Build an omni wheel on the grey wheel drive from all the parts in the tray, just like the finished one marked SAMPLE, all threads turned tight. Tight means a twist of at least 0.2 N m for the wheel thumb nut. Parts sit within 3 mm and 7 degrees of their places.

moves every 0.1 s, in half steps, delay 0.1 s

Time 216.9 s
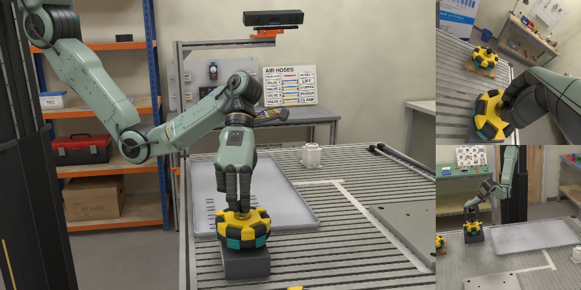C518 R507593427500600500472500404016t519539648i531573650m508573650r487552568e440575487

R500500500500494500500t499500500i499500500m500499500r500500501
R500500502500492500500m500501500r500500501
R500500502500492500500t500500499i500501500
R500500500500484500500t500500499m500501500
R500500500500470500500t500499500i500501500m500501500
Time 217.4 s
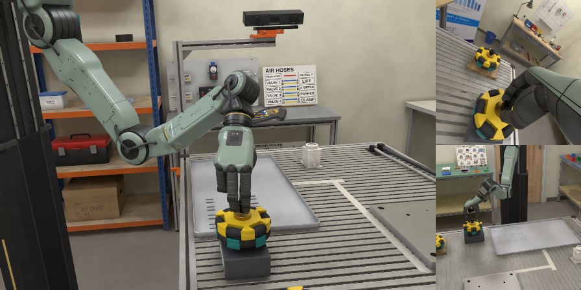C518 R507593427500600500477500403019t519537648i531575650m508575650r487552568e439576487

R500500500500450500500t500497500i500503500m500504500
R498500500500430500500t500496500
R496500500500418500500t500498500
R498500500500416498500i500501500r500498505
R498500498502418498500i500501500r500497508
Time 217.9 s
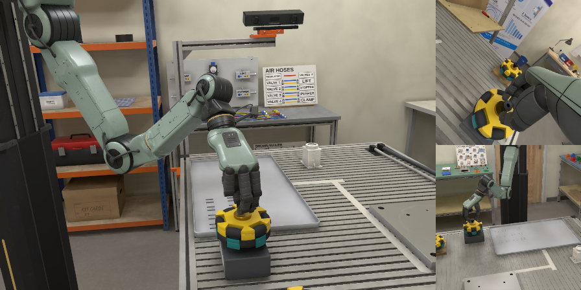C518 R506593427499600500538500407026t519533648i531578650m508579650r487552568e429582487

R498500498502418500500r500497508
R500500498500418498500t501500501r500499506
R500500498502418498500r500500504
R498500498502418500500
R500500498502418500500
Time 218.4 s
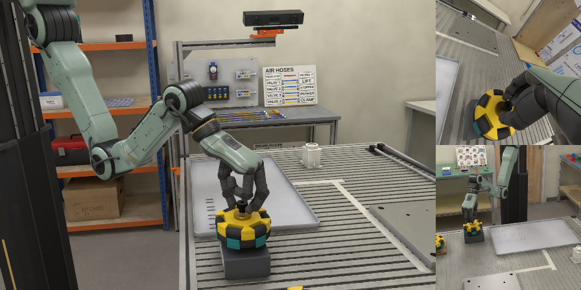C518 R506593427499600499593501462027t519533649i531579650m508579650r487549579e421584480

R500500498502416500500
R500498498502414498500
R500500498504414500500
R500500496502414500500
R500498496502432500500
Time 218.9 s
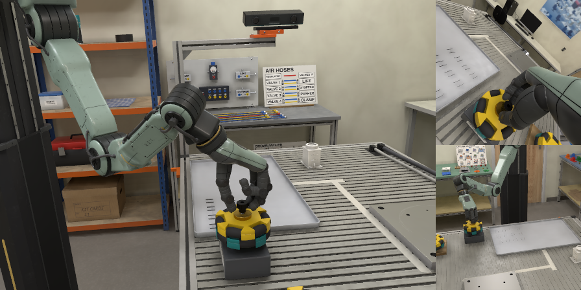C518 R506593427500600499591500542026t519533649i531579650m508579650r487549579e426575466

R500498500502466500500
hold
R498498502
hold
hold
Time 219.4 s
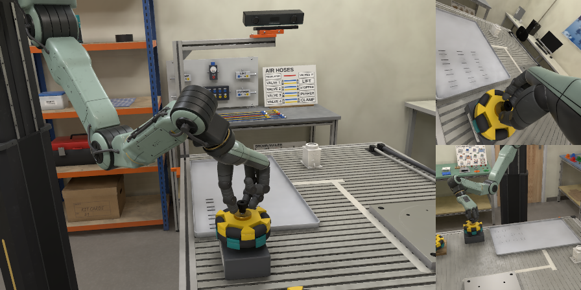C518 R506593426500600500579500562026t519533649i531579650m508579650r487549579e430569460

R502500500500502502500t500503500i500498500m500498500
R500500500500504502500t500506500i500495500m500495500
R500500500500506500500t500506500i500494500m500495500
R498500500500506498500t500506500i500494500m500495500
R498500500500508500500t500505498i500498499m500499499
